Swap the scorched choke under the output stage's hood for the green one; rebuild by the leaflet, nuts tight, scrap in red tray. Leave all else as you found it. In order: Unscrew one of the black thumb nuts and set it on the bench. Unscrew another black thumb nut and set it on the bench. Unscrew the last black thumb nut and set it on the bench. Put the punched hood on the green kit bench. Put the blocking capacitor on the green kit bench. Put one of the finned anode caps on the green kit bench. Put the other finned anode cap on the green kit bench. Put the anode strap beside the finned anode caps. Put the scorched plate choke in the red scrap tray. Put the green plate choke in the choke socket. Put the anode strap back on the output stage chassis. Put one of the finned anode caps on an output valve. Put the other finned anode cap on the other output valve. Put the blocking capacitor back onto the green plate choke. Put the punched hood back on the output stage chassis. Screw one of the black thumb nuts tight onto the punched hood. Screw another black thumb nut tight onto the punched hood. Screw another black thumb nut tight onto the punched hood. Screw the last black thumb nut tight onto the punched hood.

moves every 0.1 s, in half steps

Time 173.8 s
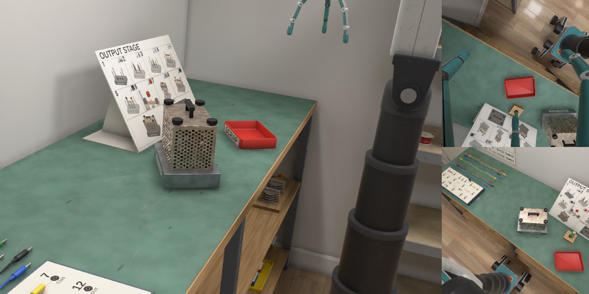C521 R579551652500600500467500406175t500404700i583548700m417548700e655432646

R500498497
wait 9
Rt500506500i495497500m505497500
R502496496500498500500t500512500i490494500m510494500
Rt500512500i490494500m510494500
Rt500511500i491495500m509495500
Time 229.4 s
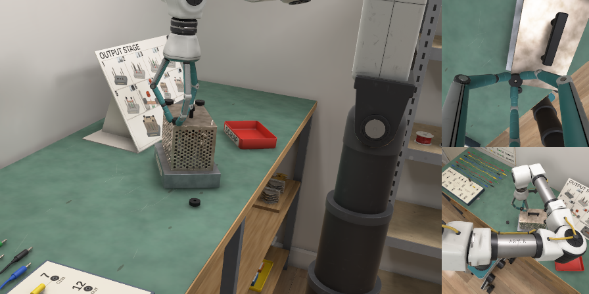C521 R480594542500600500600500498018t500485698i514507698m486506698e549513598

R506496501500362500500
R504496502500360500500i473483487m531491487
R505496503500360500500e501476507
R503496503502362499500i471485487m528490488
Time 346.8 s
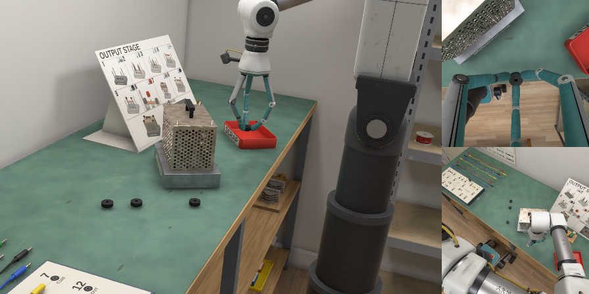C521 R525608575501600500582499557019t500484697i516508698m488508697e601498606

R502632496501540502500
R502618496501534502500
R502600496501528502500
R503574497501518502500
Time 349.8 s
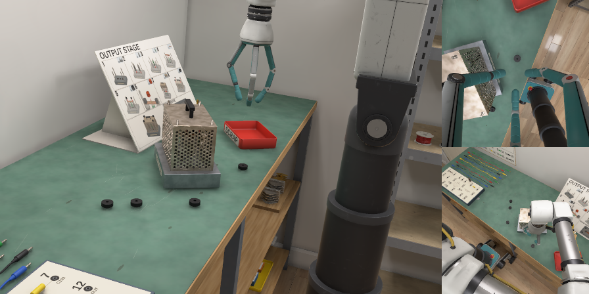C521 R523585575499600500580501440041t500473699i523514700m477514699e603491606

R438460478499624498500i501500500
R430480474499628498500
R427490474502628499500e426554501
R426496472502628499500
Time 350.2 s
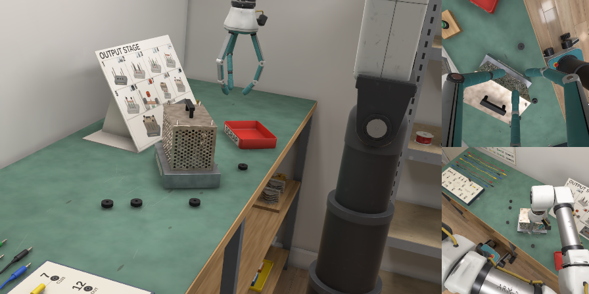C521 R512580571500600500519500402042t500472699i524514700m476514699e593500607

R425498473502628499500
R423498472500628500500
R425498473501628502500
R436496475501612502500
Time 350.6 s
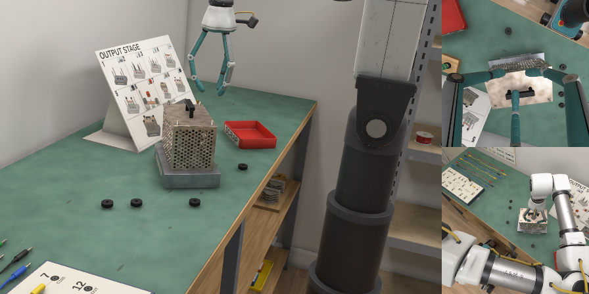C521 R499580567500600500448500415042t500472699i524514700m476514699e578509605

R454496481501584502500
R469498487501556502500
R478498489501542502500
R477496488501534502500e482532487
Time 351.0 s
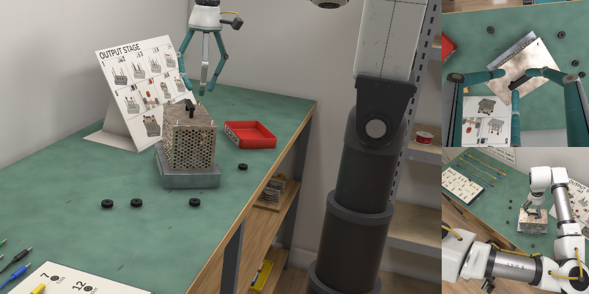C521 R492580565500600500418500443042t500472699i524514700m476514699e571514603

R476496486501532502500e481586464
R477496488500534500500e479646429
R481500492500538500500e479668407
R490502498500532500500e487624423
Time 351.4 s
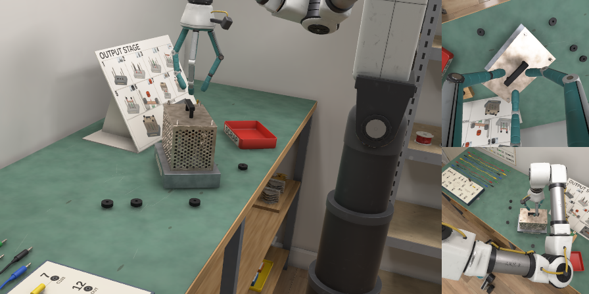C521 R487579563499600500408499461042t500472699i524514700m476514699e567533594

hold
hold
hold
hold
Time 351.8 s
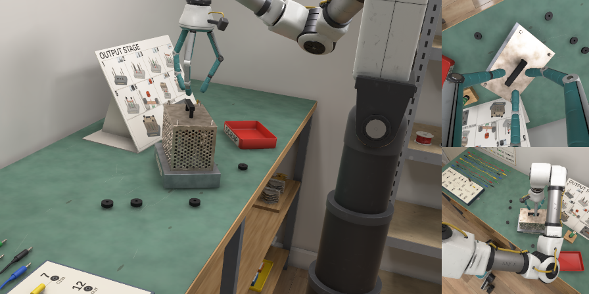C521 R487580564500600500405500468042t500472699i524514700m476514699e566541589

hold
R500498497500500500500
R500500497500502500500
hold
R502500499
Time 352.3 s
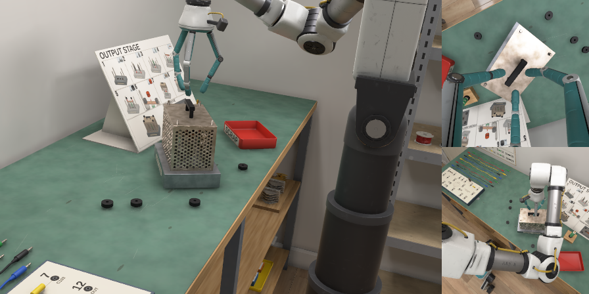C521 R487580564500600500405500469042t500472699i524514700m476514699e565541589

hold
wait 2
R500498497t500503500i497498500m502499500e505506496
R500498497500502500500t500505500i495497500m504497500
R500500497
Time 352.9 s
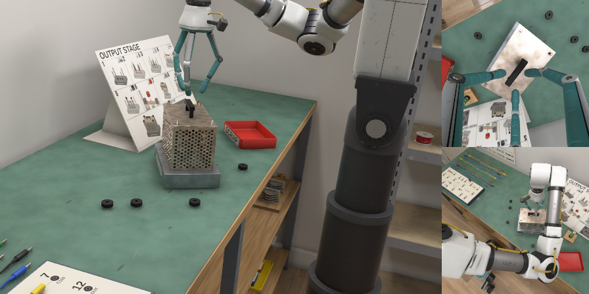C521 R487580564500600500405500469037t500475699i521512700m478513699e566542588

Rt500505500i495497500m504497500
Rt500505500i495497500m504498500
Rt500505500i495497500m504498500
Rt500505500i495497500m504498500
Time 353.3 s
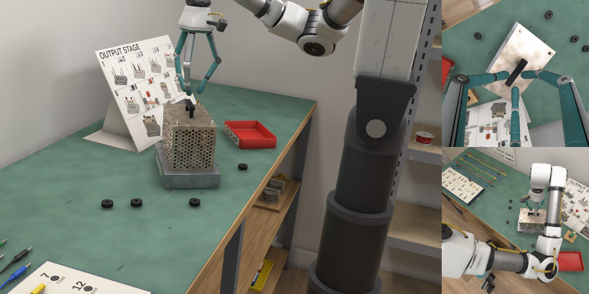C521 R487581564500600500405500470024t500482699i515509700m483510699e566542588

Rt500505500i495497500m504498500
Rt500505500i495497500m504498500
Rt500505500i495497500m504498500
Rt500505500m504498500
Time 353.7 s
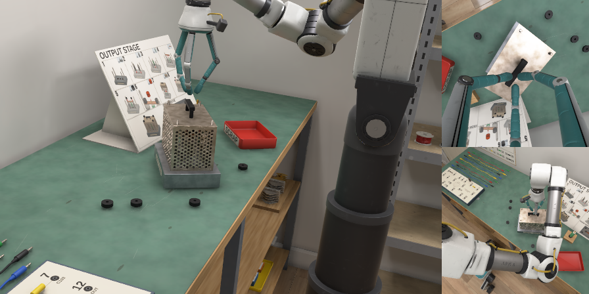C521 R487581564500600500405500470012t500488699i509505700m487507699e566542588

Rt500499500i502501500m501499500
R497496497t500492500i508505500m495503500
R492494496498500501500t500486500i513508500m490506500
R489494496t500486500i513508500m488507500
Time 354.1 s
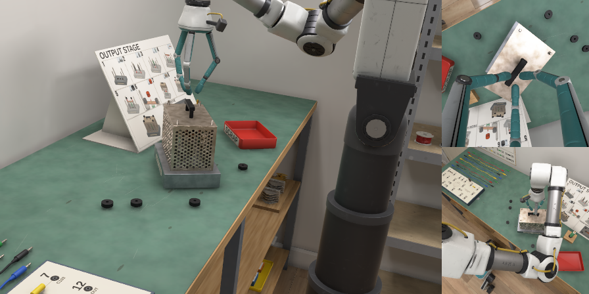C521 R486580564500600500405499470023t500482699i515509700m484509699e565542588

hold
Ri504502500
hold
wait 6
R502500499500502500500t500505500i495497500m504498500
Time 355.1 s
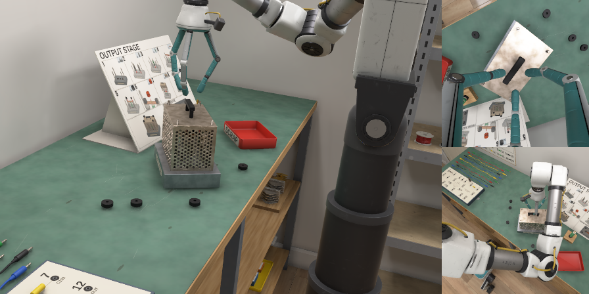C521 R485580564499600499405499470042t500473699i523514700m476514699e564542587

hold
Rt500505500m504498500
Rt500505500i495497500m504497500
Rt500505500i495497500m504497500
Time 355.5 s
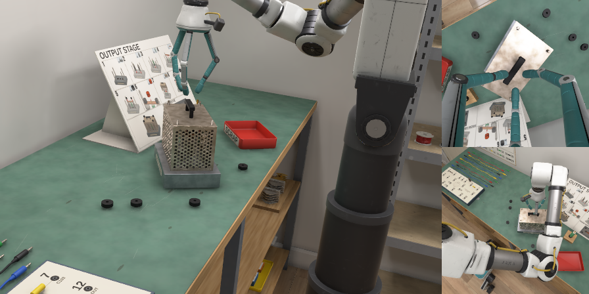C521 R485580564499600499404499471030t500479699i518510700m481511699e565542587

Rt500505500i495497500m504497500
Rt500505500i495497500m504498500
Rt500505500i495497500m504498500
Rt500505500i495497500m504498500
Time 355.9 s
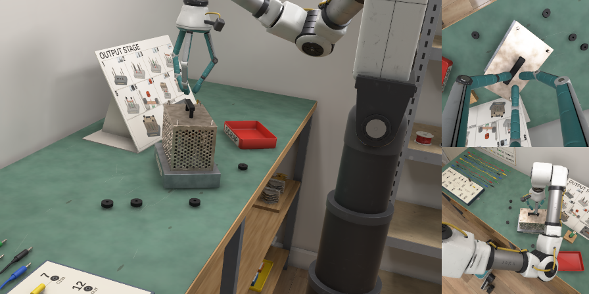C521 R485581564499600499404499471016t500486699i511507700m486508699e565542587

Rt500505500i496498500m504498500
Rt500504500m504498500
Rm504498500
Rt500493500i507504500m496502500
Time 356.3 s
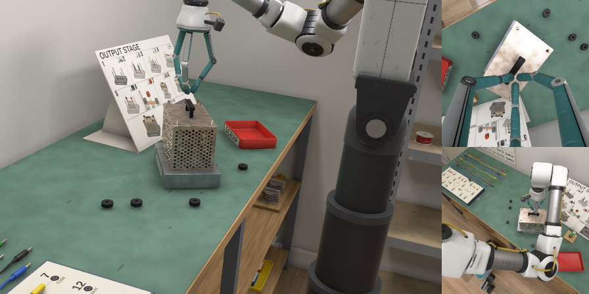C521 R485580564499600499404499471006t500491699i508505700m491505699e565542587

Rt500486500i512507500m490506500
Rt500483500i515509500m486508500
hold
hold
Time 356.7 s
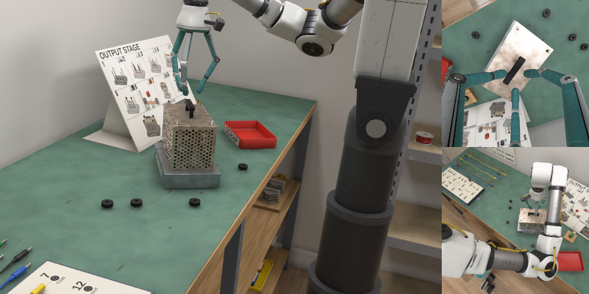C521 R485580564499600499404499471038t500474699i522513700m478512699e565542587

hold
hold
R500498497500500503500
R500498497500502503500
hold
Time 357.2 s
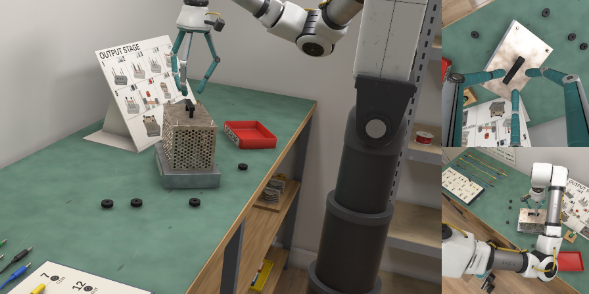C521 R485581564498600499404498471041t500473699i524514700m477513699e565542587

R503498497
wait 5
R502498499
hold
hold
Rt500505500i495497500m504498500e502506496
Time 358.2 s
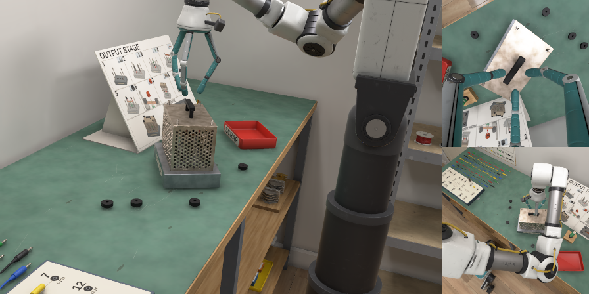C521 R485581564498600499404498472041t500473699i523514700m477513699e565542587

hold
Rt500505500m504498500
Rt500505500i495497500m504498500
Rt500505500i495497500m504497500
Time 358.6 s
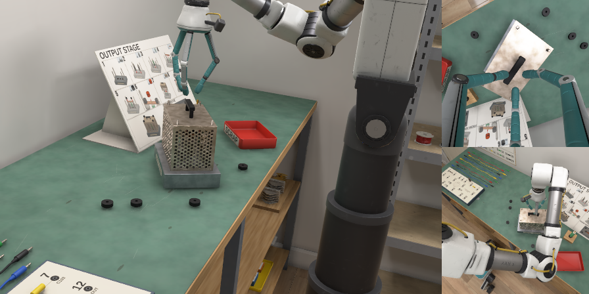C521 R485581564498600499404498472028t500480699i517510700m482511699e565543587

Rt500505500m504497500
Rt500505500i495497500m504497500
Rt500505500i495497500m504498500
Rt500505500m504498500
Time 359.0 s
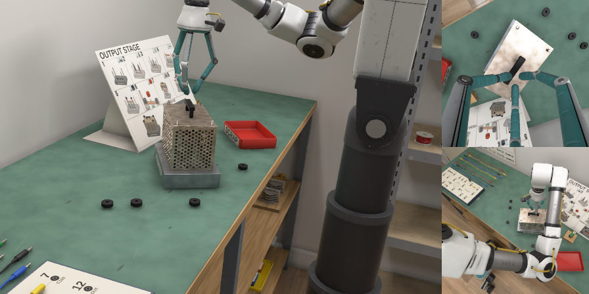C521 R485581564498600499404498472014t500487699i511507700m487507699e565543587

Rt500505500i496497500m504498500
Rt500504500i497498500m504498500
Rm504498500
Rt500498500i501501500m501500500
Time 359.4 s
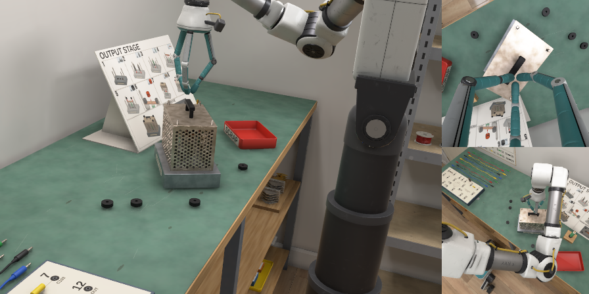C521 R485581564498600499404498472005t500491699i507504700m492505699e565543587

Rt500490500i509505500m493504500
Rt500483500i515508500m486508500
Rt500485500i514508500m486508500
hold
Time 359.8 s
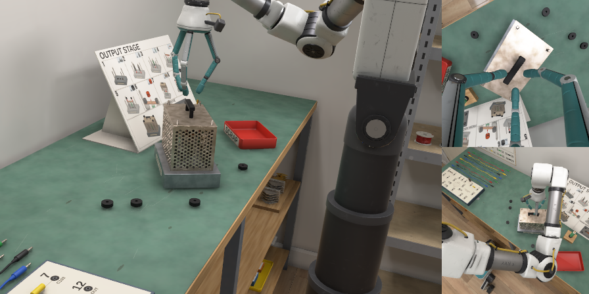C521 R485581564498600499404498472038t500474699i522512700m478513699e565543587

hold
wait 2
R502498499500502500500
R502500499
hold
